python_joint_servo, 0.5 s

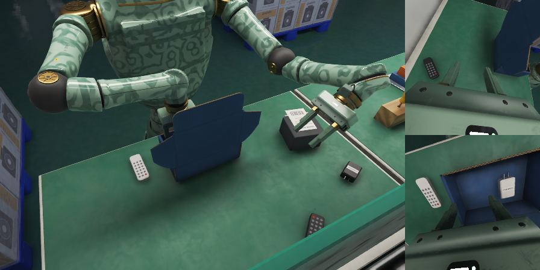R joints 94 25 -103 119 -128 94 -113, 364 -67 920, 0 0 -100, 0 100 0, 72. L joints 64 17 -2 55 122 -143 -22, 605 218 1021, 0 -77 -64, -100 0 -1, 54. Torso joints 332. Base. Camera 916 -237 1536, -62 28 -73, 43 90 -1
right.servo_j([1.644, 0.443, -1.799, 2.074, -2.231, 1.649, -1.981])
right.gripper.move(0.072)
left.servo_j([1.115, 0.293, -0.033, 0.956, 2.128, -2.488, -0.387])
left.gripper.move(0.054)
torso.move(0.332)
base.move(0.000, 0.000, 0.000)

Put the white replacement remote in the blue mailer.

right.servo_j([1.679, 0.691, -1.861, 2.238, -2.249, 1.614, -2.046])
